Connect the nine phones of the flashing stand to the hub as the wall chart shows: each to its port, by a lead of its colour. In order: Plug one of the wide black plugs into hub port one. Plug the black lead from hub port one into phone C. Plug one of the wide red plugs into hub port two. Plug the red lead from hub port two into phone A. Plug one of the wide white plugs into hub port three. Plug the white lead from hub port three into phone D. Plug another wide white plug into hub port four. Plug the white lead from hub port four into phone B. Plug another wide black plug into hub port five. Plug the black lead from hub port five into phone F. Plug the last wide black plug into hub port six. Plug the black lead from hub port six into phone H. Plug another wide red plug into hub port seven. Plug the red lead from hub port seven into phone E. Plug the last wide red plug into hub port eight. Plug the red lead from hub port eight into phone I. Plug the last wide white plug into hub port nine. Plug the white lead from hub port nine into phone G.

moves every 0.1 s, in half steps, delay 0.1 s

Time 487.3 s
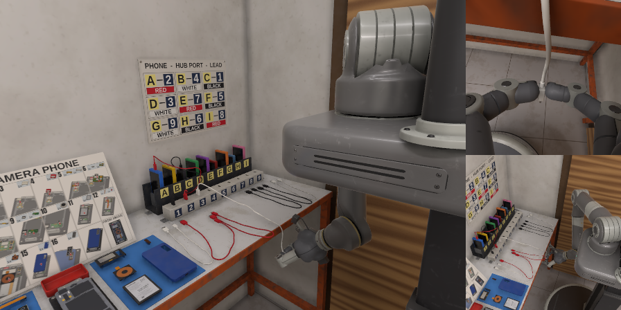C515 R535645460445562556567494574006t500483657i530623659m500512660r470621660e588514464

Rt500487501i500501499m500514500r500503497
Rt500487502i500502498m500515501r500505496
Rt500491502m500512501
Rt500496501i500503497r500505496
Rt500499500
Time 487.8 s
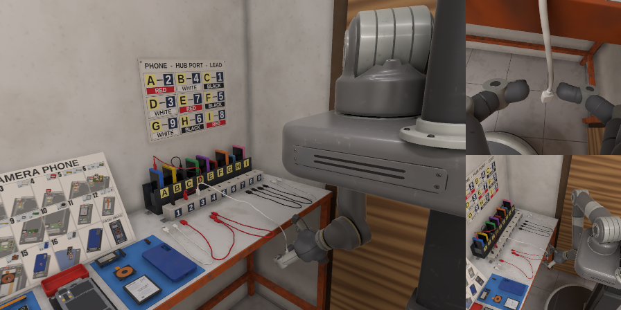C515 R534645460445562556567494574032t500471658i530622660m500527660r470623659e588514464

Ri500504496
Rr500501499
hold
hold
Ri500503497
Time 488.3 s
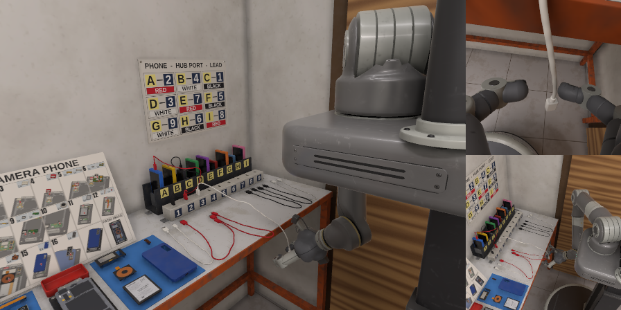C515 R534645460445562556567494574034t500470658i530622660m500527660r470623659e588514464

hold
hold
hold
Ri500503497
hold
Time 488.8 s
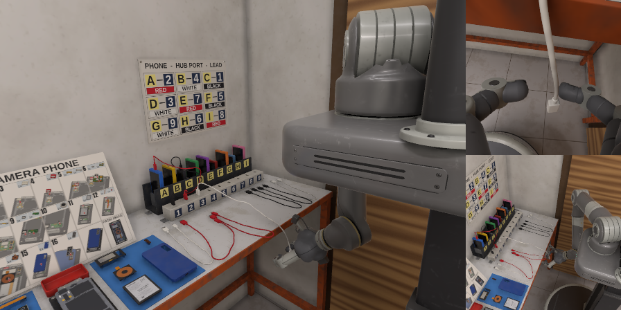C515 R534645460445562556567494574034t500470658i530621661m500527660r470623659e588514464

hold
R502500497t500501499i500505496m500498499
R507500492t500506498i500503498m500492497r500499500
R514498485t500502499i500504496m500497499r500501498
R520498479t500507498i500499501m500491497r500499501
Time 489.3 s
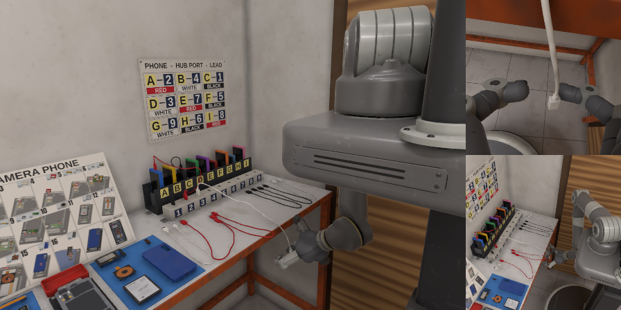C515 R536645459445562556567494574028t500472657i530623659m500524659r470621660e589515464

R527494474t500500501i500502498m500499501r500505496
R533490468t500504499i500501499m500493498r500502498
R536486463t500499501i500504496m500504502r500505496e525500489
R536482463503498499500i500505496r500504496e521498492
R529478471506494494500i500505496r500505496
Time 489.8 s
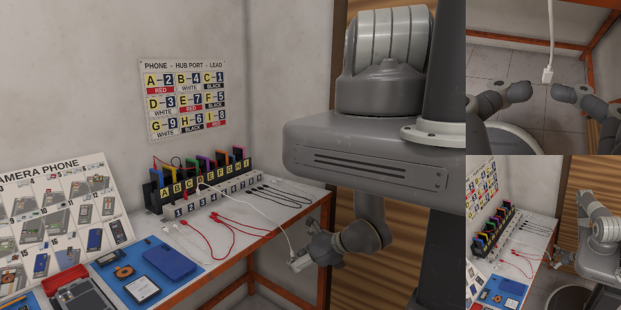C515 R544642450445562556567493574021t500475657i530620661m500520658r470620661e595515461

R520476479508488491500i500504496m500503501r500505496
R511474490512484488500i500501499
R504474498514480485500i500501499r500501499
R499474502516478481500i500503497
R498474503517476480500i500503497r500501499
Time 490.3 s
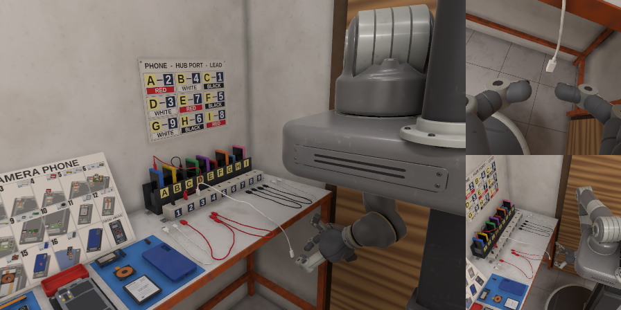C515 R548635446444563554554478581026t500474657i530623659m500524660r470624658e594510463

R496476502516476481500
R497478505518476483500
R498482503518476483500
R497484505517476483500e457484514
R495486504517476483500
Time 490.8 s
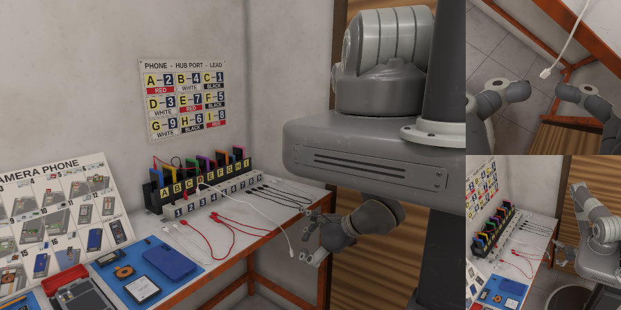C515 R548629447443564551528456586027t500474657i530622659m500524660r470623658e585503467

R496486502516476481500
R498486503517476483500
R498488503516476484500
R498490503516476484500
R497490505517476483500
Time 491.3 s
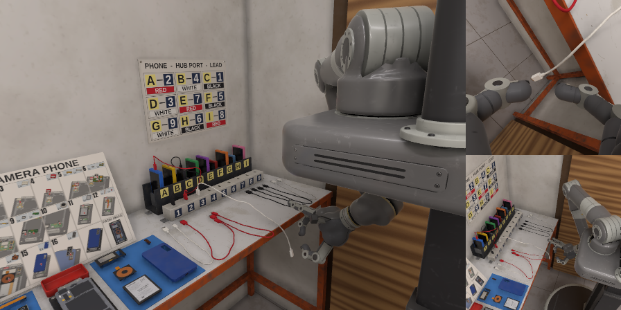C515 R547625448442566548498440580027t500474657i530622659m500524660r470623658e573499470

R495490504517476483500
R498490503516476484500e456492504
R498492503516476484500
R496494502519476484500
R496494502518476485500
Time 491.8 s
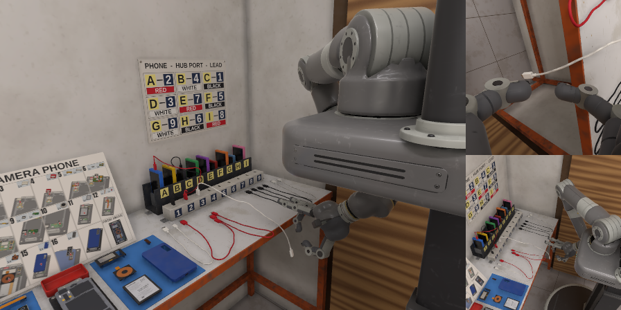C515 R546623449441567545470430565027t500474657i530622659m500524660r470623658e562497471

R498496503518474485500
R498496503516474484500
R498496503516476484500
R495498504518476485500
R497498505518474485500e455506494
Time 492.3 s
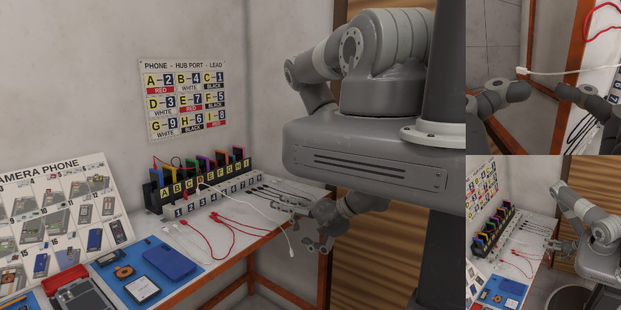C515 R545621450441569542446427542027t500474657i530622659m500524660r470623658e551496471

R498500503518474485500
R496502502518476485500
R498502503518476485500
R498500503517474487500
R498502503517474487500
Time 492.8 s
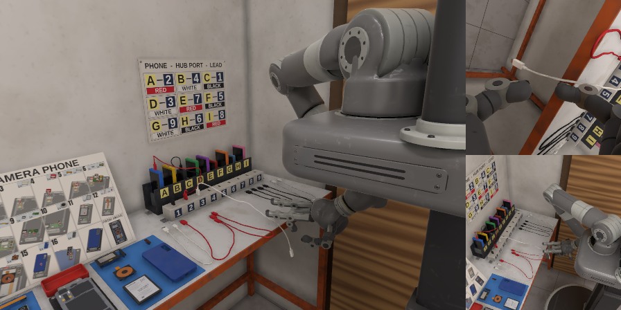C515 R544622451440570539428431513027t500474657i530622659m500524660r470623658e540498469

R497504505518474485500
R497506505520474486500
R496506502519474488500
R498506503517474487500e463518485
R498506503517476487500
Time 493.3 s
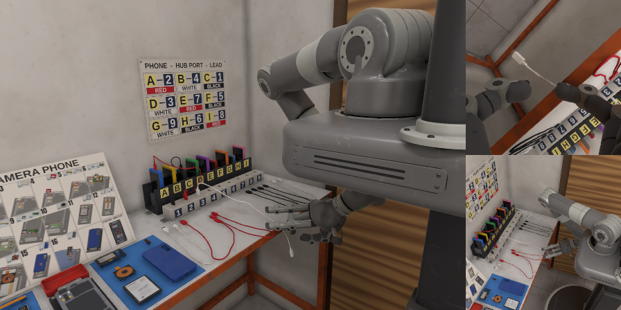C515 R544623452439571536421442481027t500474657i530622659m500524660r470623658e531501466

R496508502519474488500
R498510503519474488500
R498510503519474488500
R498510503516476489500
R499508502510486492500
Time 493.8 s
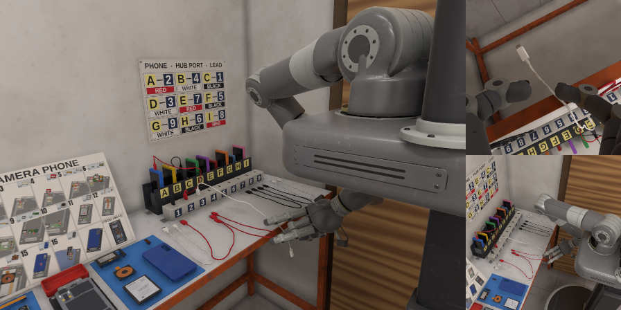C515 R543625453439572533424457452027t500474657i530622659m500524660r470623658e523506462

R497502501504496498500
hold
hold
R499506502508490495500
R498512503515478490500
R498514503519472488500e469528477
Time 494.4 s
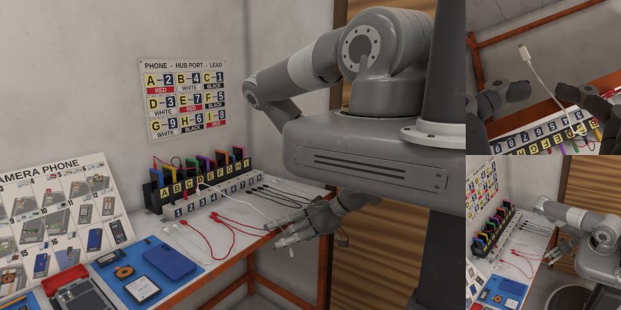C515 R543627453439572532426463444027t500474657i530622659m500524660r470623658e519508460

R498516503519472488500
R498520503518472490500
R498522503520474491500
R498522503521474489500
R496522502518474490500
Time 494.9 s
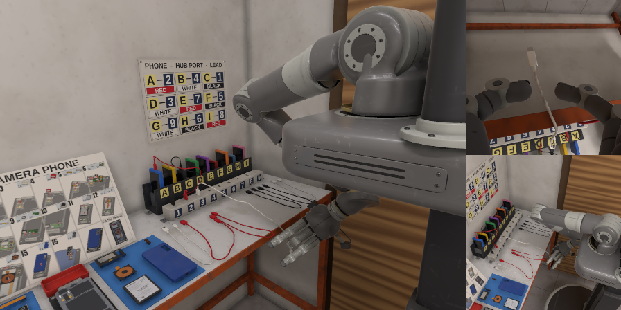C515 R542632454438573529442482421027t500474657i530622659m500524660r470623658e513516454

R496522502515476490500
R498518503514480492500
R501512503510486495500
R500508500507492497500
hold
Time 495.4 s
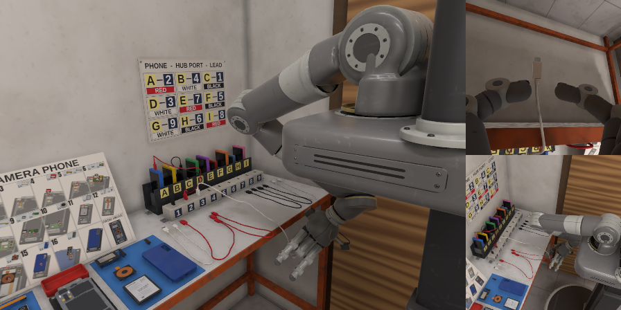C515 R541637455438574526459499409027t500474657i530622659m500524660r470623658e509523449

hold
hold
R499504502501504498500
R499512502501510498500
R500518500501518498500e495508492
